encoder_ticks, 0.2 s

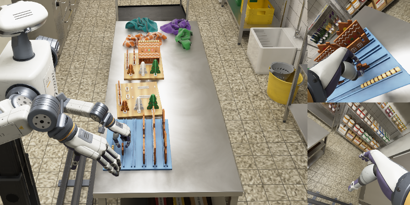R joints 52 117 -26 108 113 -74 5, 365 -507 1430, 0 0 -100, 100 0 0, 96, tips 15 -12 123, 21 106 124, 4 106 125, -13 107 122, -28 104 102. L joints -15 16 -24 120 -11 -67 32, 386 143 911, 0 0 -100, -100 -1 0, 11, tips 15 -28 124, 15 -65 126, 7 -43 74, -10 -40 66, -21 -40 59. Torso joints 898. Base. Camera 511 -1254 2189, 1 81 -59, 100 -1 1
2640,3382,1750,3279,3333,1207,2106,96,15,-12,123,21,106,124,4,106,125,-13,107,122,-28,104,102,1874,2226,1772,3409,1921,1285,2413,11,15,-28,124,15,-65,126,7,-43,74,-10,-40,66,-21,-40,59,898,0,0,2048

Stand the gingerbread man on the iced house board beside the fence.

2640,3382,1750,3279,3333,1207,2106,96,15,-12,123,21,106,124,4,106,125,-13,107,122,-28,104,102,1874,2226,1772,3410,1920,1285,2413,5,15,-33,124,15,-59,126,7,-43,74,-10,-40,66,-21,-40,59,898,0,0,2048
